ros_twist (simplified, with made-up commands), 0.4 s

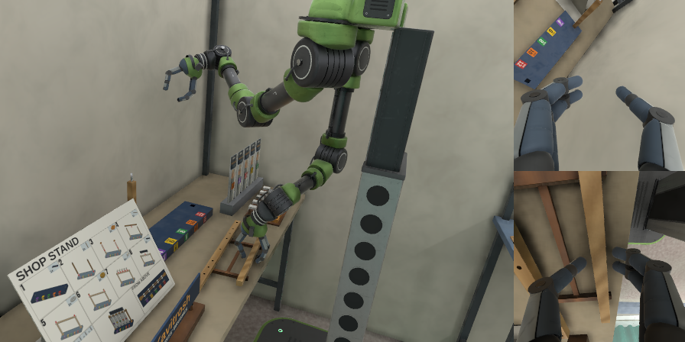R 247 102 31, -1 0 -100, -99 -13 1, 37, tips 0 -27 145, 12 26 147, -12 26 147. L 661 -36 521, 25 60 -76, 66 47 58, 48, tips 0 33 146, 12 -32 146, -12 -32 147. Base. Camera -117 1211 794, 30 -88 -36, -93 -36 10

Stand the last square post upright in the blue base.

right_twist: {linear: {x: 0.000, y: 0.000, z: 0.000}, angular: {x: 0.00, y: 0.00, z: 0.00}}
right_gripper: {position: 0.020}
right_thumb: {thumb_x: 0.000, thumb_y: 0.031, thumb_z: 0.000}
right_index: {index_x: 0.000, index_y: -0.029, index_z: 0.000}
right_middle: {middle_x: 0.000, middle_y: -0.029, middle_z: 0.000}
left_twist: {linear: {x: 0.000, y: 0.000, z: 0.000}, angular: {x: 0.00, y: 0.00, z: 0.00}}
left_gripper: {position: 0.048}
left_thumb: {thumb_x: 0.000, thumb_y: 0.000, thumb_z: 0.000}
left_index: {index_x: 0.000, index_y: 0.000, index_z: 0.000}
left_middle: {middle_x: 0.000, middle_y: 0.000, middle_z: 0.000}
cmd_vel: {linear: {x: 0.000, y: 0.000}, angular: {z: 0.000}}
